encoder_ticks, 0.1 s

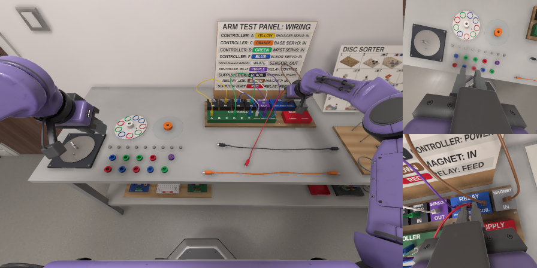R joints 112 27 18 51 -16 -35 2, 751 -409 79, 56 0 -83, -1 -100 0, 11. L joints 169 76 35 132 -50 -100 80, 421 290 245, 37 0 -93, 0 -100 0, 21. Torso joints 686. Head 0 52. Camera 125 0 595, 62 0 -78, 0 -100 0
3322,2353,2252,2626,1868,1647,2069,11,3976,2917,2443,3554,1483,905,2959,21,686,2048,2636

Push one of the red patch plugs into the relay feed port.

3321,2352,2251,2627,1867,1647,2069,0,3975,2917,2443,3554,1483,906,2959,21,686,2047,2636
